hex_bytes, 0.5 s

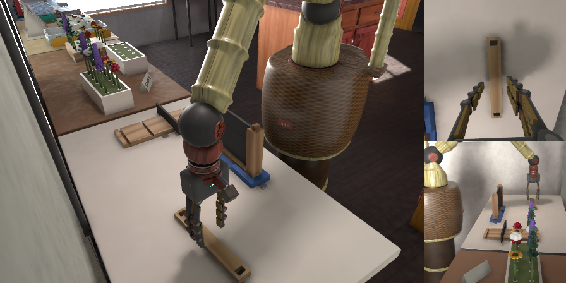R -33 568 483, 0 100 0, -78 0 -63, 57. Base. Camera 628, -2 56 83, 100 4 0

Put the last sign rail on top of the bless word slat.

7EE8128CE801817800911800800800
